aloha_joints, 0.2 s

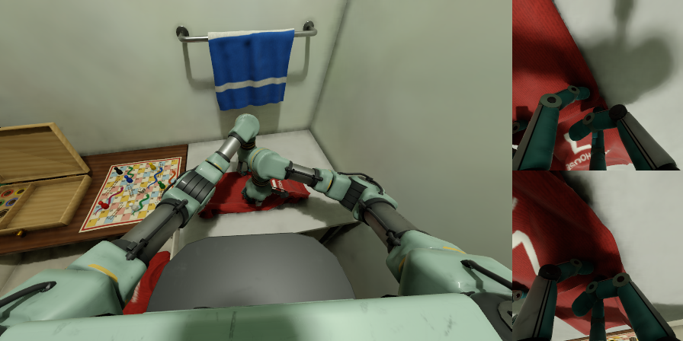R joints 54 18 -70 106 98 -121 -10, 436 -20 193, 5 11 -99, -61 79 5, 23, tips 0 -16 141, -18 -10 95, -19 12 146. L joints 56 -8 -37 52 73 -128 -91, 593 1 196, 0 0 -100, 99 14 0, 33, tips 0 -28 103, 20 -11 146, -20 -11 146. Torso joints 335. Base. Head -3 50. Camera 102 -5 783, 64 -3 -77, -5 -100 0
[0.985, -0.138, -0.646, 0.905, 1.272, -2.242, -1.596, 0.23, 0.000, -0.028, 0.103, 0.020, -0.011, 0.146, -0.020, -0.011, 0.146, 0.941, 0.322, -1.224, 1.844, 1.702, -2.105, -0.173, 0.16, 0.000, -0.016, 0.141, -0.018, -0.010, 0.095, -0.019, 0.012, 0.146, 0.335, 0.000, 0.000, 0.000, -0.052, 0.874]

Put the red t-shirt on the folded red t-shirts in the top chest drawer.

[0.973, -0.135, -0.647, 0.923, 1.276, -2.253, -1.583, 0.24, 0.000, -0.029, 0.102, 0.020, -0.011, 0.147, -0.021, -0.012, 0.147, 0.903, 0.340, -1.175, 1.840, 1.672, -2.054, -0.247, 0.17, 0.000, -0.016, 0.141, -0.018, -0.010, 0.095, -0.020, 0.011, 0.147, 0.335, 0.000, 0.000, 0.000, -0.051, 0.874]
